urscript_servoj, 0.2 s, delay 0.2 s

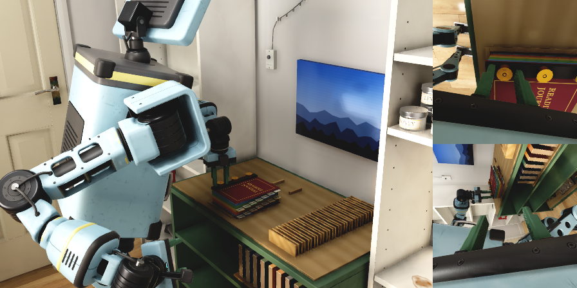R joints -59 -5 53 125 -54 86 143, 25 -339 177, 69 65 -32, -3 -42 -91, 60. L joints 83 43 -94 117 -114 80 164, 373 171 91, 0 0 -100, 100 -3 0, 33. Torso joints 478. Base. Camera -281 -1275 817, 38 86 -34, 91 -42 -4
servoj([-1.0315, -0.0951, 0.9255, 2.1730, -0.9382, 1.4932, 2.4937]) # right
rq_move(116) # right
servoj([1.4491, 0.7510, -1.6342, 2.0356, -1.9948, 1.4023, 2.8676]) # left
rq_move(178) # left
set_torso([0.478])
set_base([0.000, 0.000, 0.0000])

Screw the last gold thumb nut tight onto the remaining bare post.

servoj([1.4489, 0.7507, -1.6358, 2.0380, -1.9957, 1.4027, 2.8568]) # left
rq_move(255) # left
set_base([0.000, 0.000, -0.0002])
